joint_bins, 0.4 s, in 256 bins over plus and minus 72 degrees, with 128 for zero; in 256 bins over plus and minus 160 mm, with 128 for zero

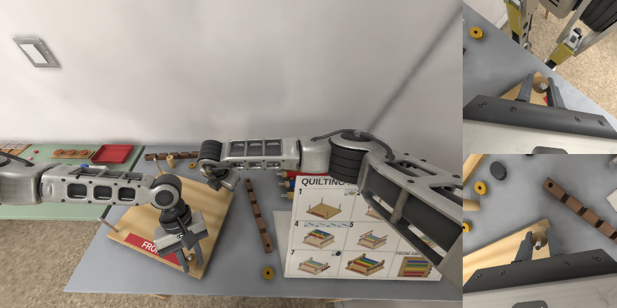R joints 71 5 -97 83 -121 85 114, 442 19 79, 22 -13 -97, -52 -85 0, 27. L joints 70 42 -107 120 93 -66 -83, 217 96 77, -46 -21 -86, -41 91 0, 26. Torso joints 465. Base. Head 0 45. Camera 121 0 561, 71 0 -71, 0 -100 0

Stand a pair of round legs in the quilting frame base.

126 127 126 125 126 125 128 3 127 126 125 124 127 131 126 1 129 128 128 128 128 128
